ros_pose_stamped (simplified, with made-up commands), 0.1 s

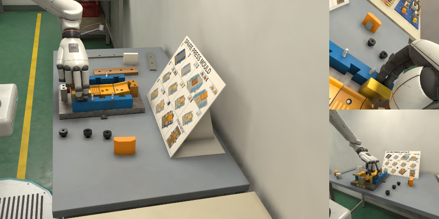R 441 -56 86, -1 -5 -100, 1 -100 5, 37, tips 21 37 177, 33 96 178, 9 96 178, -14 58 89, -31 56 80. Base. Camera 409 -1281 750, 24 82 -52, 97 -25 6
pose: {position: {x: 0.4410, y: -0.0565, z: 0.0864}, orientation: {x: 1.000, y: 0.003, z: -0.005, w: 0.023}}
gripper: {position: 0.0375}
thumb: {thumb_x: 0.0213, thumb_y: 0.0372, thumb_z: 0.1767}
index: {index_x: 0.0332, index_y: 0.0961, index_z: 0.1779}
middle: {middle_x: 0.0091, middle_y: 0.0959, middle_z: 0.1781}
ring: {ring_x: -0.0141, ring_y: 0.0580, ring_z: 0.0889}
little: {little_x: -0.0307, little_y: 0.0560, little_z: 0.0800}
base: {forward: 0.0000, left: 0.0000, turn_left: 0.000}

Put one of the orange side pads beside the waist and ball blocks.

gripper: {position: 0.0379}
thumb: {thumb_x: 0.0207, thumb_y: 0.0367, thumb_z: 0.1767}
index: {index_x: 0.0332, index_y: 0.0965, index_z: 0.1779}
middle: {middle_x: 0.0091, middle_y: 0.0956, middle_z: 0.1781}
ring: {ring_x: -0.0141, ring_y: 0.0580, ring_z: 0.0919}
little: {little_x: -0.0297, little_y: 0.0560, little_z: 0.0820}
base: {forward: 0.0001, left: 0.0001, turn_left: 0.000}
